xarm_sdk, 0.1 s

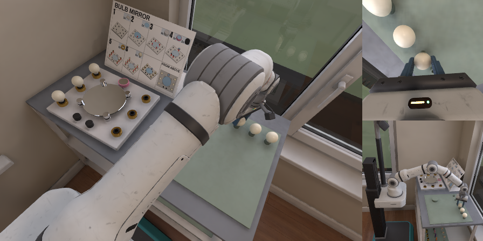R 734 -106 56, 1 0 -100, -90 43 -1, 43. Base. Camera 205 -106 671, 50 26 -82, 56 -82 8
arm.set_servo_cartesian([733.6, -106.1, 56.0, -179.5, 0.2, -115.4])
arm.set_gripper_position(336)
base.move(0.0, 0.0, 0.0)

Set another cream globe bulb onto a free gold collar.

arm.set_servo_cartesian([732.9, -105.0, 71.6, -179.5, 0.2, -112.4])
arm.set_gripper_position(262)
